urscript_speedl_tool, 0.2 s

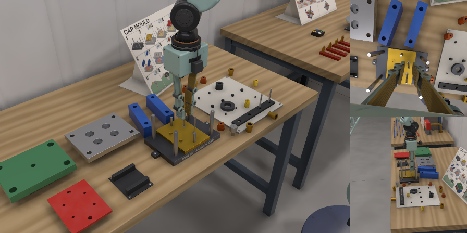R 35 685 961, 0 100 0, 75 0 67, 26. Camera 780, 0 60 80, 100 0 0

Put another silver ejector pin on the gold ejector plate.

speedl(in_tool([0.000, 0.007, -0.078, 0.00, 0.00, 0.00]), a=5)
rq_move(217)
